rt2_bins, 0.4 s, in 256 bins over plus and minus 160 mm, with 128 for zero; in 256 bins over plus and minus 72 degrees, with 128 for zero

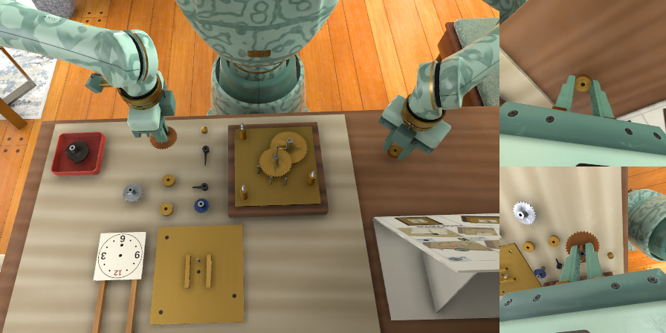R 441 -203 100, 0 0 -100, -100 -1 0, 11. L 461 280 39, 1 0 -100, 68 73 1, 26. Base. Camera 818 -17 706, -44 -2 -90, 2 100 -3

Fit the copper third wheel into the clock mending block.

0 142 170 173 128 128 128 255 128 128 128 128 128 128 255 128 128 128
